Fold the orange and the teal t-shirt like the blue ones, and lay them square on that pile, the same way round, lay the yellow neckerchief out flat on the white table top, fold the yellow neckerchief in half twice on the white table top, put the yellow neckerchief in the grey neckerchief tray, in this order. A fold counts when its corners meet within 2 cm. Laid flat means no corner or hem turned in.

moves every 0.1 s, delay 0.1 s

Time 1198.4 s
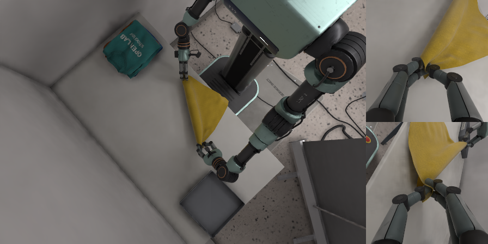C584 R506819341503560420485421440000t500500643i512504648m488504646e551730423 L526820256460574554581500559000t500501642i512496647m488498644e593732273

L503503501t500516502m500486501
Lt500505500i500495500m500495500
L502502499i500500501m500499500
L502501496t500498500i500502500m500501500
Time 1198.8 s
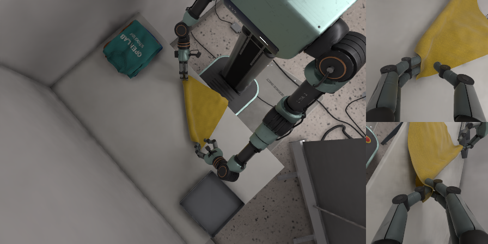C584 R506819341503560420485421440000t500500643i512504648m488504646e551730423 L527820257460574554581500559026t500522646i512479647m488480646e593733273

L503500492
L506498485m500501500
L509495479
L512492478499500502500
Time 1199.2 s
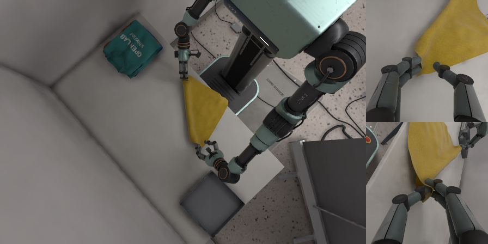C584 R506819341503560420485421440000t500500643i512504648m488504646e551730423 L528819254460574554581500559023t500521646i512481647m488480646e593732271

L514489482498500504500
L518486493496499507500
L520484504494498511500
L524484514494498513500
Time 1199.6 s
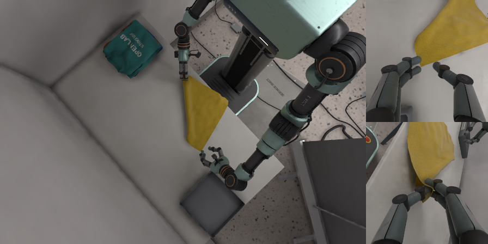C584 R506819340503560420485421440000t500500643i512504648m488504646e551730423 L533814247456574551580506559023t500521646i512481647m488481646e601732270

L524485516495498512500
L516491511497499507500
hold
hold
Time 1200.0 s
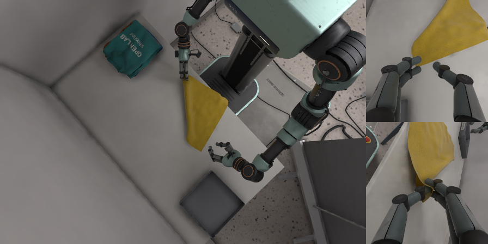C584 R506819341503560420485421440000t500500643i512504648m488504646e551730423 L542808252445571544577522560023t500521646i512481647m488481646e621735280

L500503499
R501500499
hold
L504500501500500501500t500504500i500496500m500496500
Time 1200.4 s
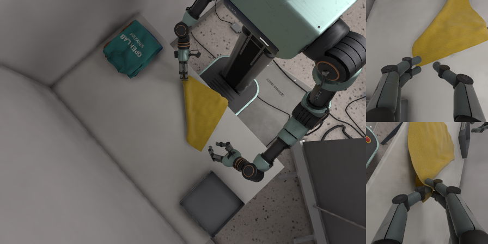C584 R506819341503560420485421440000t500500643i512504648m488504646e551730423 L541808252444570544577522560023t500521646i512481647m488481646e621735280

L512496507498500504500t500512500i500487500m500487500
L521492515496499508500t500518500i500481500m500481500
L527491521495499510500
L528491522495498511500
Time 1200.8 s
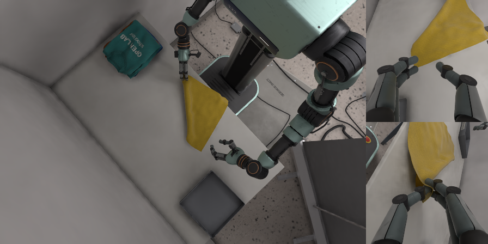C584 R506819341503560420485421440000t500500643i512504648m488504646e551730423 L545805255441569542575528560042t500530646i512472647m488471647e629734283

L528494522494498511500m500496500
L528497522494499511500
L526501524493499509500
L525505525493499508500
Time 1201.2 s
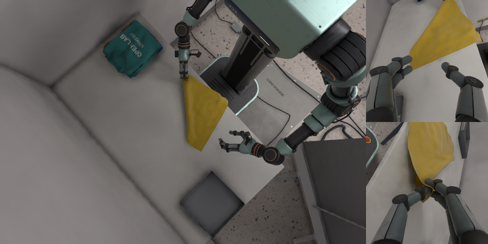C584 R506819341503560420485421440000t500500643i512504648m488504646e551730423 L556802265430562535568544558059t500539646i512462647m488462646e647728291

L523507527494499507500
L522509527494500506500
L520510528494500505500
L519511528495499505500
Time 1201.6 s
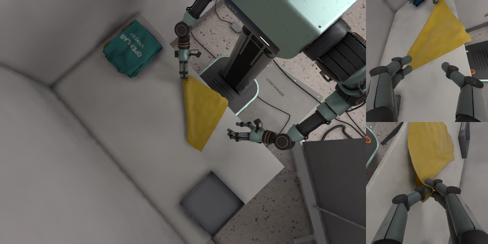C584 R506819341503560420485421440000t500500643i512504648m488504646e551730423 L565803276424558528563556554060t500539646i512462647m488462646e657722300

L518512528495499506500
L517513529494499506500
L516514529494500505500
L514515530494500506500
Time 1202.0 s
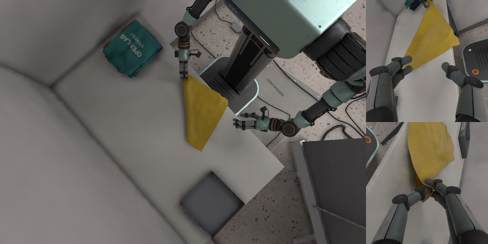C584 R506819341503560420485421440000t500500643i512504648m488504646e551730423 L572807287419554522557565550060t500539646i512462647m488462646e660719310

L512517530493499507500
L509520530492499507500
L504523528493497505500
L499525525494495503500
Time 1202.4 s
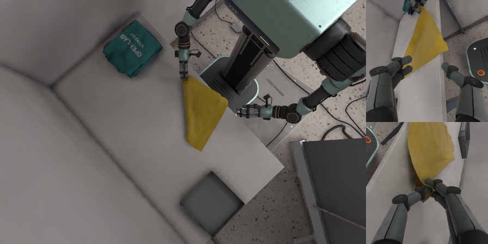C584 R506819341503560420485421440000t500500643i512504648m488504646e551730423 L576813300414549516550575543060t500539646i512462647m488462646e657720320

L496528523495494502500
L494528520495494501500
L493527517496495501500
L493524514497495501500
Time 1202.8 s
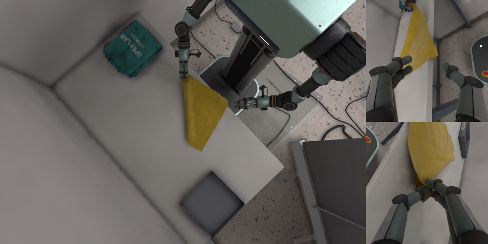C584 R506819341503560420485421440000t500500643i512504648m488504646e551730423 L575823309412546504544580541060t500539646i512462647m488462646e648724327

L495519509
L497512505499498500500
L499507501
hold
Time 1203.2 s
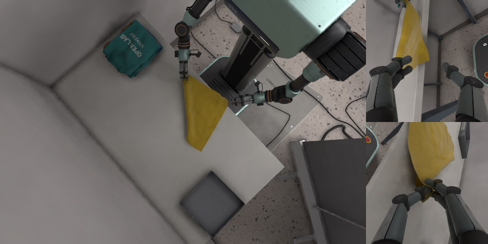C584 R506819341503560420485421440000t500500643i512504648m488504646e551730423 L572830314411545498541582540060t500539646i512462647m488462646e640729328

hold
hold
L499503500
L497504499
L495504499
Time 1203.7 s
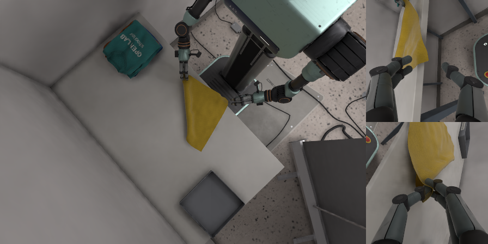C584 R506819341503560420485421440000t500500643i512504648m488504646e551730423 L572831314411546498541582540060t500539646i512462647m488462646e639729328

L495504499
L495505499
L495505498
L495504498
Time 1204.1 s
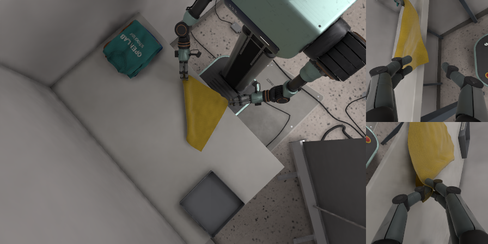C584 R506819341503560420485421440000t500500643i512504648m488504646e551730423 L570832314411546498541582540060t500539646i512462647m488462646e638730327

L495504498
L495504498
L494503498
L494503498
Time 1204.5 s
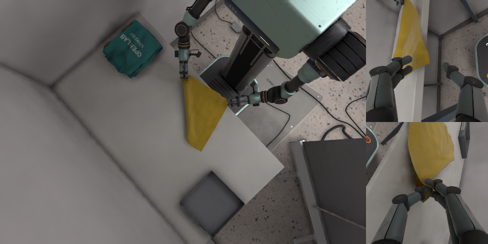C584 R506819341503560420485421440000t500500643i512504648m488504646e551730423 L568833313411546498541582540060t500539646i512462647m488462646e636731326

L494503498
L495503498
L495503498
L495503498
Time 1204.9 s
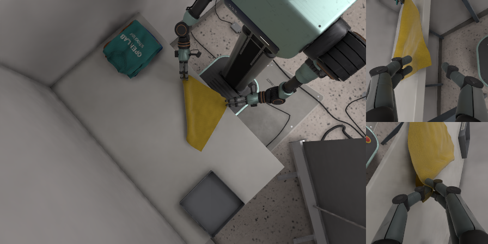C584 R506819341503560420485421440000t500500643i512504648m488504646e551730423 L565833312411546498541582540060t500539646i512462647m488462646e634731326

L495502498
L495502498
L495502498
L495503497
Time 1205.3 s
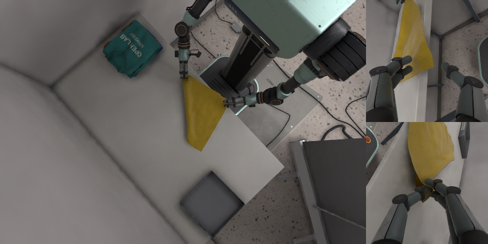C584 R506819341503560420485421440000t500500643i512504648m488504646e551730423 L563833312411546498541582540060t500539646i512462647m488462646e633732326

L494502497
L494502498
L495502498
L495502498
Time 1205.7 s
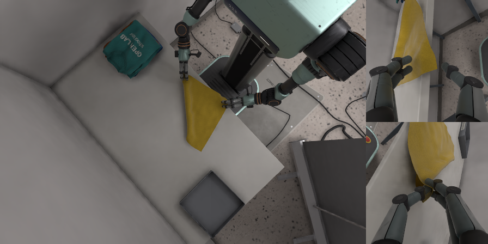C584 R506819341503560420485421440000t500500643i512504648m488504646e551730423 L560833311411546498541582540060t500539646i512462647m488462646e632732326

L495502498
L495501498
L495501497
L495501497
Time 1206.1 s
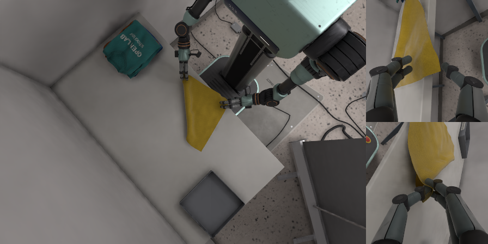C584 R506819341503560420485421440000t500500643i512504648m488504646e551730423 L558833310411546498541582540060t500539646i512462647m488462646e631733326

L496501497
L497500498
hold
hold
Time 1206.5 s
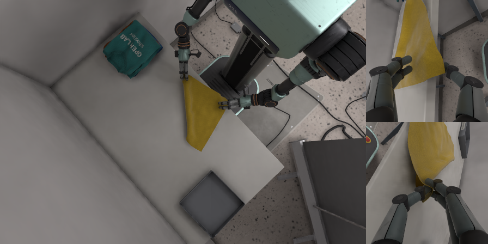C584 R506819341503560420485421440000t500500643i512504648m488504646e551730423 L556832309411546498541582540060t500539646i512462647m488462646e631733326

hold
hold
L501500500t500498500i500502500m500502500
L501497501t500495500i500505500m500505500
L502496501
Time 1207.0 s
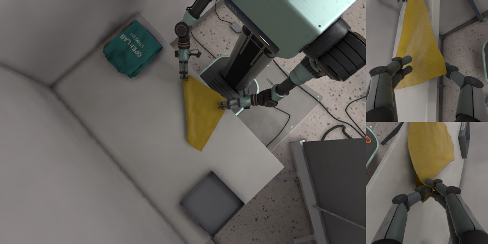C584 R506819341503560420485421440000t500500643i512504648m488504646e551730423 L556832309411546498541582540059t500538646i512463647m488462647e631732326

L502496501t500495500i500505500m500505500
L502496501t500495500i500505500m500505500
L502495501t500495500i500505500m500505500
L502495501t500495500i500505500m500505500
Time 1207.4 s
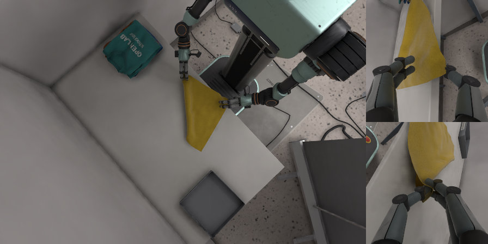C584 R506819341503560420485421440000t500500643i512504648m488504646e551730423 L557829310411546498541582540047t500532646i512468647m488468647e633731329

L502496501t500494500i500505500m500505500
L502496501t500494500i500505500m500505500
L502496501t500494500i500505500m500505500
L502499500t500494500i500505500m500505500
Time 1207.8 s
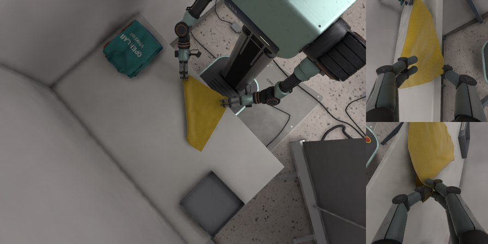C584 R506819341503560420485421440000t500500643i512504648m488504646e551730423 L557827311411546498541582540035t500526646i512474647m488474647e636729331

L502503501t500494500i500505500m500505500
L502505501t500494500i500505500m500505500
L502505501t500494500i500505500m500505500
Lt500494500i500505500m500505500
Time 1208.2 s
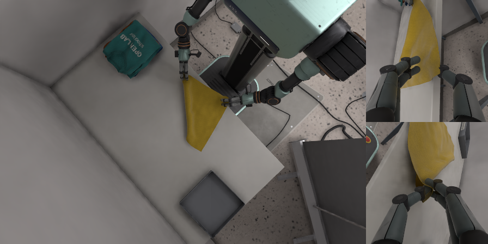C584 R506819341503560420485421440000t500500643i512504648m488504646e551730423 L558827311411546498541582540022t500519646i512479647m488479647e636729331

L502504500t500494500i500505500m500505500
L502504500t500494500i500505500m500505500
L502504501t500495500i500505500m500505500
L501504501t500494500i500505500m500505500
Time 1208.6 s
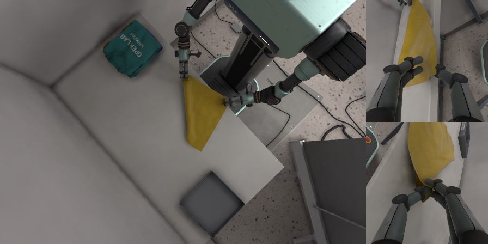C584 R506819341503560420485421440000t500500643i512504648m488504646e551730423 L558828312411546498541582540010t500512646i512485647m488485647e636729331

L501504501t500495500i500505500m500505500
L501504500t500494500i500505500m500505500
L501503500t500500499i500505500m500505500
Li500505500m500505500
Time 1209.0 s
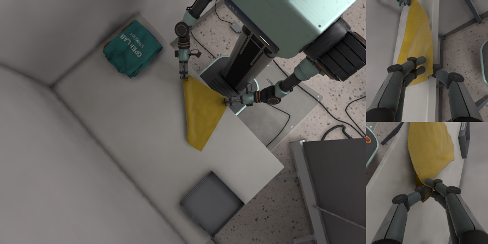C584 R506819341503560420485421440000t500500643i512504648m488504646e551730423 L559829312411546498541582540000t500506646i512490647m488490647e635730330

Li500505500m500505500
Lt500501500i500506500m500505500
Li500506500m500506500
Li500501499m500502499
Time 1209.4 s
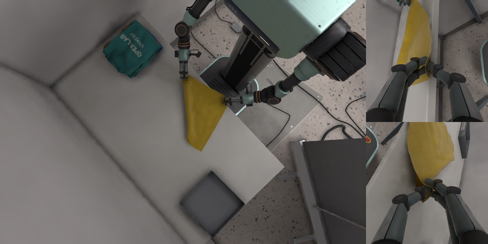C584 R506819341503560420485421440000t500500643i512504648m488504646e551730423 L559829312411546498541582540000t500509645i512496647m488495647e635730330

Lt500488494i500509495m500510495
Lt500476487i500517490m500518490
Lt500470482i500523487m500523487
hold
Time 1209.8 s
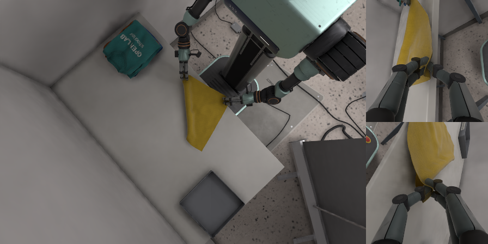C584 R506819341503560420485421440000t500500643i512504648m488504646e551730423 L559829312411545498541582540000t500507645i512497646m488497646e635730330

Lt500473483
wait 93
L501500499
R501499499 L501498499
R501497499 L501495499
R501495499 L500491498
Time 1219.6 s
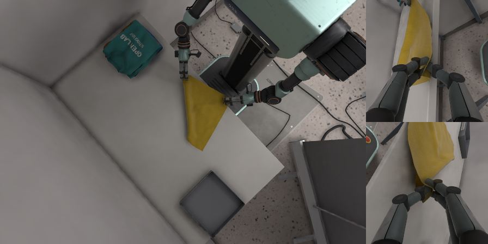C584 R506819341503560420485421440000t500500643i512504648m488504646e551730423 L559828312411546498541582540000t500506645i512497646m488498646e636729331

R500493499500501499500 L500486497501500500500
R500491499500501498500 L499483496501501499500
R499488497500503495500 L497481493503502498500
R497486495500505491500 L494480489505502497500
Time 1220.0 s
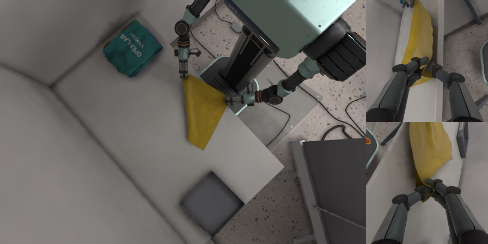C584 R506816341503560420483421440000t500500643i512504648m488504646e551729425 L559822311411546499542581541000t500506645i512497646m488498646e640726334

R495484494500506490500 L492480484505502497500
R493484492500505490500 L490481482505502497500
R492484491500505491500 L488483481505502497500
R491484490499504492500 L487484482505502497500
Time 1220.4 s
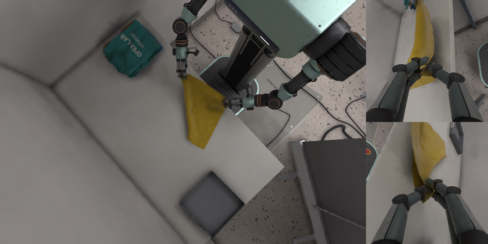C584 R504810339505560420469425442000t500500643i512504648m488504646e551728427 L555813306414550505547576544000t500506645i512497646m488498646e645723334

R492485490499504492500i500475485 L486484481505502497500
R491485490500504492500 L486484481505502497500
R491485490500504492500 L486485481504502498500
R491484489500504492500 L486485482504502498500
